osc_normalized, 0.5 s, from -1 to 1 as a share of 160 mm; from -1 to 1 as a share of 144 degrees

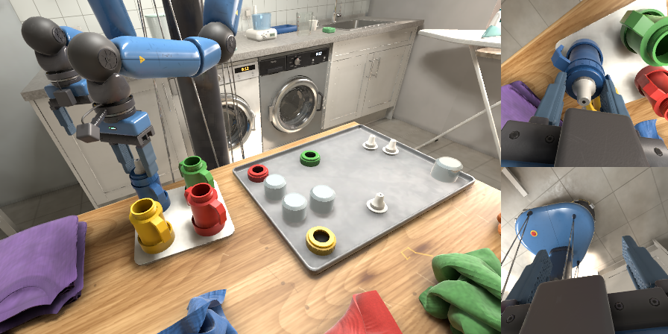R 289 -250 146, 0 0 -100, 0 -100 0, 94. L 477 -64 125, 0 0 -100, 35 94 0, 46. Base. Camera 928 167 423, -81 1 -58, 7 100 -7

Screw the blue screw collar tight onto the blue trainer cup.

[0.000, 0.000, 0.000, 0.000, 0.000, 0.000, -1.00, -0.001, -0.001, 0.013, 0.000, 0.000, -0.001, -0.25, 0.000, 0.000, 0.000]
